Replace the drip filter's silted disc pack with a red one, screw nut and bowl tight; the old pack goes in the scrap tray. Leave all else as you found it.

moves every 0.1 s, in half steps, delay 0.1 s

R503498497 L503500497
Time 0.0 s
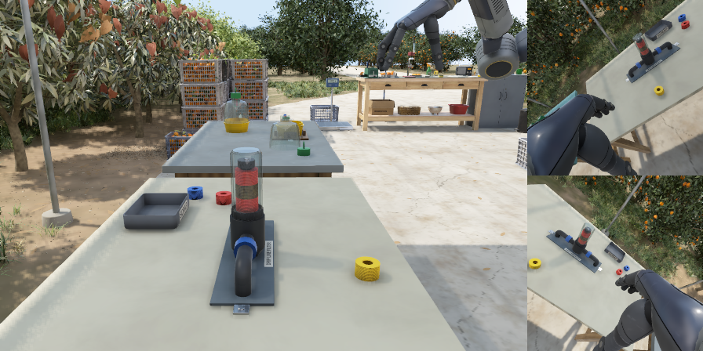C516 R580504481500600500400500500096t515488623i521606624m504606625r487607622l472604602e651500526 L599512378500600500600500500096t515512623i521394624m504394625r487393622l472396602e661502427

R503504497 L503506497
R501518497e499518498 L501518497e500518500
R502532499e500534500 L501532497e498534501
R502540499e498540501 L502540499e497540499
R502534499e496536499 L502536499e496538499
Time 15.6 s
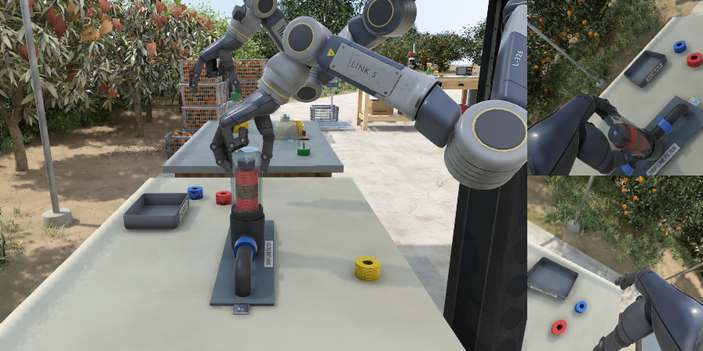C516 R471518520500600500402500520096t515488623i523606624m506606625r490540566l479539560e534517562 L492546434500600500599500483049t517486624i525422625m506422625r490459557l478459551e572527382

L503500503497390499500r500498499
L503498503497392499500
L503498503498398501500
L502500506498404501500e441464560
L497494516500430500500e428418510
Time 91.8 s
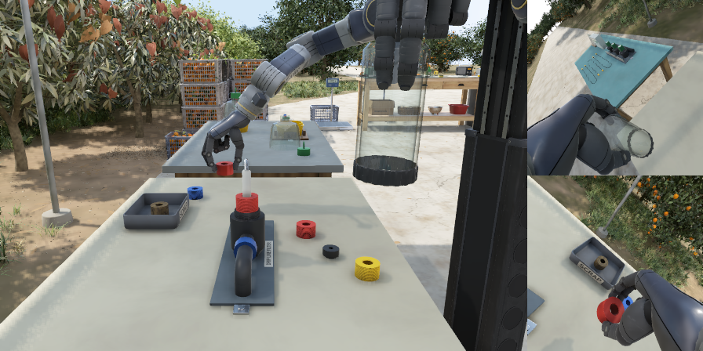C516 R476564503500600500400500495034t515521624i524570626m506571625r490540560l479540554e533494576 L529503348500600500526500597050t515486624i525422625m507422626r490457556l478459551e609460345

R521438420e443488447
R521438420e442484441 Lt507450480i496528493m498526491
R520438418r499501499l500501499e442482435
R520438418e445482425
R520440418e449480419
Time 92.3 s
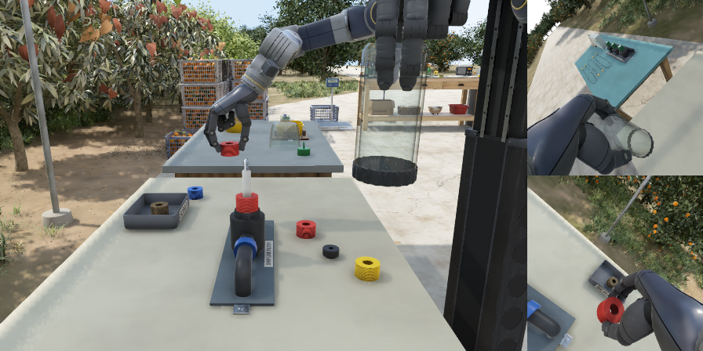C516 R481547481500600500400500495034t515521624i524570626m507571625r490541557l478541552e518490561 L529503348500600500526500597049t517486624i524421626m506422626r490457556l478459551e609460345

R522448416t502518496r500502499e453480412
R524458409e459484402
R522468405e466484398
R524478404e475490395 Lt502450480
R524488409e485496400
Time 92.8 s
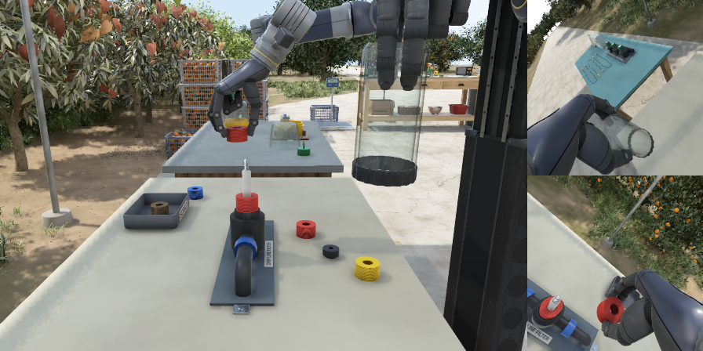C516 R487533453500600500400500495034t515521624i524570626m507571625r490543556l478542551e506485536 L529503348500600500526500597049t519486624i524421626m505423626r490457556l478459551e609460345

R520496418e493498412
R518500436e499500429
R512500458e501500451
R508500479
R504500492 Lt501450481
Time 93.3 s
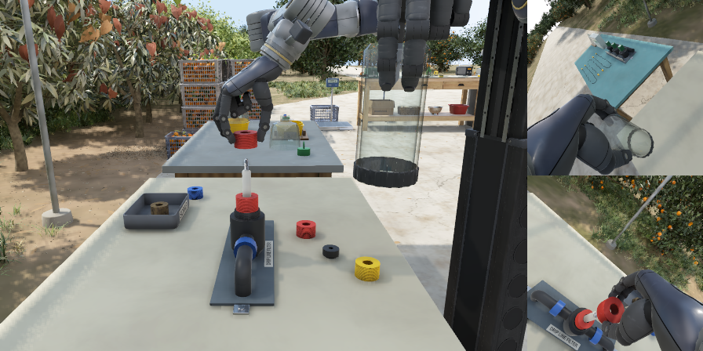C516 R492532434500600501400500495034t515521624i524570626m507571625r490543556l478542551e504484514 L529503347500600500526500597049t518486624i524421626m505422626r490457556l478459551e610460345

hold
R501498504
hold
R501506504
R502518506
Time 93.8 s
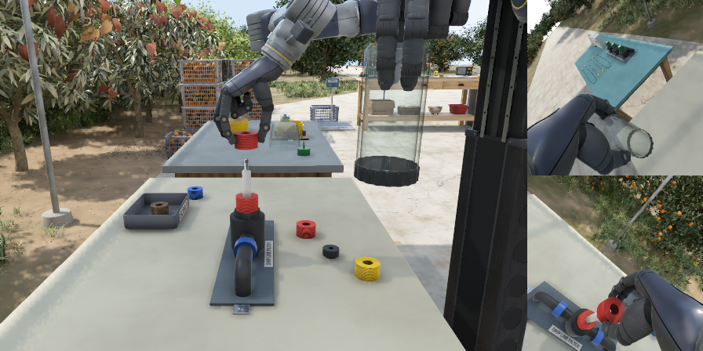C516 R492533434500600500400500495034t515521624i524570626m507571625r490543556l478542551e504484513 L529503348500600500526500597049t515486624i524422626m505422626r490457556l478459551e610460345

R500528506
R499530504
R501530504
R503530503
R501532504e503512501
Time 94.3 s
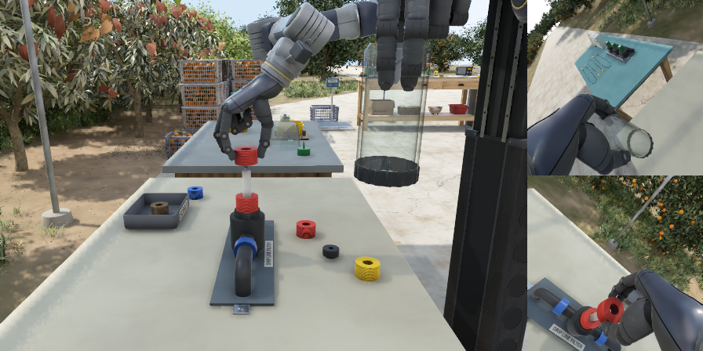C516 R492541434500600500400500494034t515521624i524570626m507571625r490543556l478542551e505488513 L529503348500600500526500597049t515486624i524422626m505422626r490457556l478459551e610460345

R501534504e502510499
R501538504
R503542501
R503540501t501509499i499495499m500495499
R501532504t501500500i500499500m500499500
